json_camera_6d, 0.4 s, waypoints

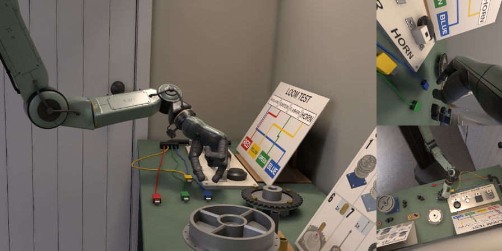R 55 134 1191, -4 84 -54, 100 6 0, 7, tips 20 37 148, 21 73 149, 8 52 89, -14 49 79. Base. Camera 431, 5 -98 -20
{"arm": {"position": [0.055, 0.134, 1.191], "rotation": [-0.034, 0.542, 0.839, 0.998, 0.056, 0.004], "gripper": 0.007, "thumb": [0.020, 0.037, 0.148], "index": [0.021, 0.073, 0.149], "middle": [0.008, 0.052, 0.089], "ring": [-0.014, 0.049, 0.079]}, "base": [0.000, 0.000, 0.000]}

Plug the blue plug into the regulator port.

{"arm": {"position": [0.055, 0.138, 1.192], "rotation": [-0.036, 0.540, 0.841, 0.999, 0.052, 0.009], "gripper": 0.014, "thumb": [0.020, 0.033, 0.148], "index": [0.020, 0.079, 0.150], "middle": [0.008, 0.053, 0.089], "ring": [-0.014, 0.048, 0.080]}, "base": [0.000, 0.000, 0.001]}
